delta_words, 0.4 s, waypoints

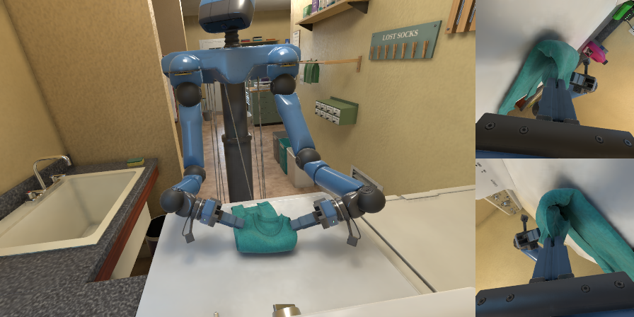R -28 466 547, 91 39 -11, -28 80 53, 3. L 143 471 532, -92 39 5, -36 -80 -47, 2. Base. Camera 1478, -3 40 91, 100 7 0

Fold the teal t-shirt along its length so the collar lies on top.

R right 1 down 7 away 11 tipnear 5 ccw 2 tipleft 1 close 2 L right 1 down 5 away 7 tipnear 5 cw 3 tipright 1 close 2 B500500500
